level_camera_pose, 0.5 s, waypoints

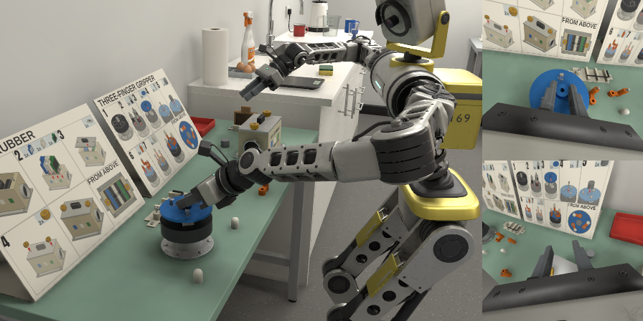R 19 398 1477, -78 58 -25, -29 1 96, 37. L -115 485 913, -73 57 38, 46 0 89, 23. Base. Camera 603, 0 39 92, 100 -1 0
R505600619422558475471501596037 L471621478427557538546500589023 B500500500

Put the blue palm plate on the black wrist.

L471621478427557538546500589033
